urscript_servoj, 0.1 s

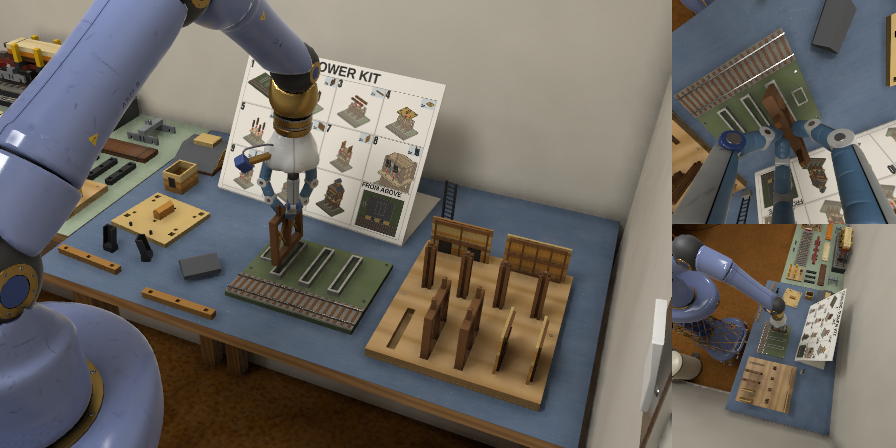R joints 3 52 2 79 3 48 -36, 620 -1 109, 1 7 -100, 84 54 5, 9, tips 0 -10 145, 16 9 147, -8 2 145. Torso joints 572. Base. Camera -233 -472 733, 76 34 -56, 42 -91 1
servoj([0.0572, 0.9112, 0.0411, 1.3752, 0.0477, 0.8452, -0.6331])
rq_move(240)
set_thumb([0.000, -0.010, 0.145])
set_index([0.016, 0.009, 0.147])
set_middle([-0.008, 0.002, 0.145])
set_torso([0.572])
set_base([0.000, 0.000, 0.0000])

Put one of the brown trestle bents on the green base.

servoj([0.0588, 0.9204, 0.0410, 1.3649, 0.0474, 0.8511, -0.6346])
rq_move(255)
set_thumb([0.000, -0.008, 0.144])
set_index([0.008, 0.004, 0.143])
set_middle([-0.003, 0.001, 0.142])
